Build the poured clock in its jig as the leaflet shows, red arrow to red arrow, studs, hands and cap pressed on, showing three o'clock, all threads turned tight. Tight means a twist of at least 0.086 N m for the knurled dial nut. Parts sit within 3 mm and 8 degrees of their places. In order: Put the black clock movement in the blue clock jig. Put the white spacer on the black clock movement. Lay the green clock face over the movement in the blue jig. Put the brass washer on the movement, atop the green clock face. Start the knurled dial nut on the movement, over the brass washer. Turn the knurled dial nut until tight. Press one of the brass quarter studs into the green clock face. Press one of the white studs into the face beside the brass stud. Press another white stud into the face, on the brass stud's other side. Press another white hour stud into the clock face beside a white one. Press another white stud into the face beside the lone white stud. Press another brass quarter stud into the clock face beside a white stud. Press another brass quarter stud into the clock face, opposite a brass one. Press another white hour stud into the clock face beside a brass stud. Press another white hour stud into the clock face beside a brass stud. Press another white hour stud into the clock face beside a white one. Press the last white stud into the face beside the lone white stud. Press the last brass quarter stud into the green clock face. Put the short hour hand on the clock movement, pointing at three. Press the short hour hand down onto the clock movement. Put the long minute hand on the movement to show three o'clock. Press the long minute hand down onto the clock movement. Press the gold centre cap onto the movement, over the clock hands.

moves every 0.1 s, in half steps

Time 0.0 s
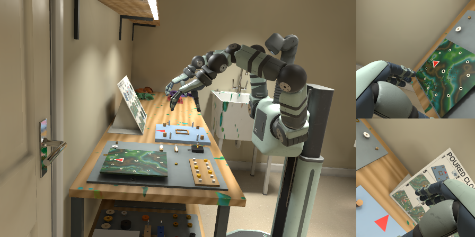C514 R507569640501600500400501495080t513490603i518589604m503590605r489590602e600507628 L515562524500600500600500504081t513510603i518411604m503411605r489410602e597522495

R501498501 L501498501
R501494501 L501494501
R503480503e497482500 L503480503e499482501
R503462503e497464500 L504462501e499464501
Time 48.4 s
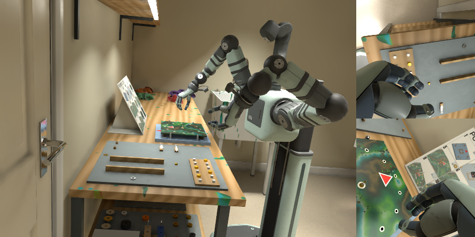C514 R519593673500600500407500462016t513525605i518553606m504554606r489554602e570498651 L536561496428524565482403516025t512479605i518442606m504442606r490442602e625540478

R502500504 L496498504
hold
L500498503
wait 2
B500501500
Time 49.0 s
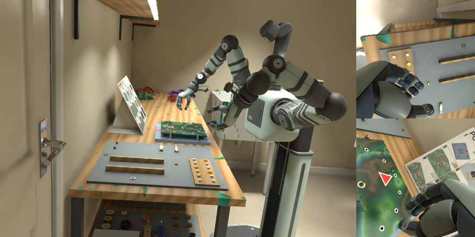C514 R519593673500600500407500462016t513525605i518553606m504554606r489554602e570498651 L535561496428524565482403516025t512479605i518442606m504442606r490442602e624539478

R501500501 B502508503
B506519508
B509530512
B512540516
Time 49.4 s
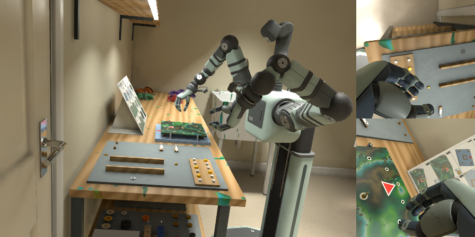C514 R517594664500600500408500460016t513525605i518553606m504554606r489554602e568498642 L536561488427525564482403517025t512479605i518442606m504442606r490442602e626539470

B514549520
B515555523
B516558524
B517559524
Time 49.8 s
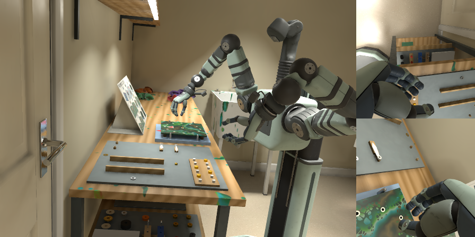C514 R512593631500600500411500454016t513525605i518553606m504554606r489554602e565498614 L544561456423524559481403515025t512479605i518442606m504442606r490442602e635540446

B517558523
B515555522
B514549520
B512541517
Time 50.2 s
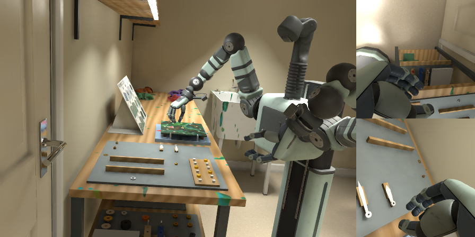C514 R510593597500600501414500448016t513525605i518553606m504554606r489554602e563498584 L553562425419524554480403513025t512479605i518442606m504442606r490442602e644540421

B509531513
B505520508
B502508503
hold
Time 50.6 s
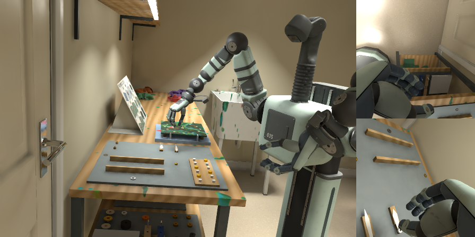C514 R509593584500600500416500446016t513525605i518553606m504554606r489554602e563498573 L557562413418524551480403513025t512479605i518442606m504442606r490442602e649539412

hold
hold
hold
hold
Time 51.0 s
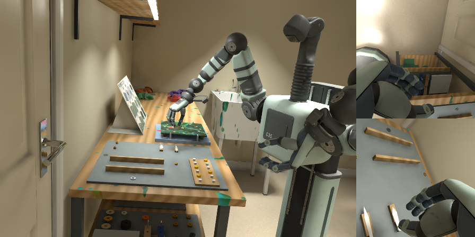C514 R509593585500600500416500446016t513525605i518553606m504554606r489554602e563498573 L557561414418524551479403513025t512479605i518442606m504442606r490442602e648539412

hold
hold
hold
hold
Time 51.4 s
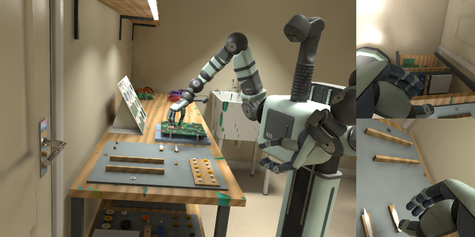C514 R509593585500600500416500446016t513525605i518553606m504554606r489554602e563498572 L557561414418524551479403513025t512479605i518442606m504442606r490442602e648540412

hold
Rt500497501i499505501m500498498
Rt499487502i498516502m500488489r501493496
Rt500475501i497527500m501482474r502481480
Rt501470498i496529497m501487468r502479463
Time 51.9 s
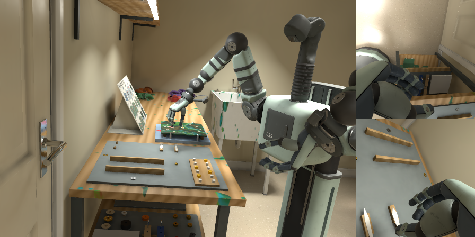C514 R509593585500600500416500446030t512513607i516569608m504541593r490545596e563498572 L557561414418524551479403513025t512479605i518442606m504442606r490442602e648540412

Rt501477496m501496473r502488463
Rt500487497m501500485
Ri499503499m500499493r500502489
Rm500500495r500501495
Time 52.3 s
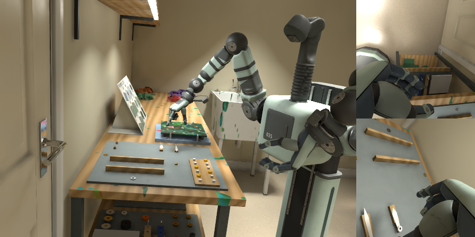C514 R509593585500600500416500446060t513490603i513588604m505536565r492533558e563498572 L557561414418524551479403513025t512479605i518442606m504442606r490442602e648540412

R499500501t500505501i499499500m500500497
R481502494500498500500t500509500i499495501
R461506484t500511496i500492500
R438508473500496500500t500511490i500491495
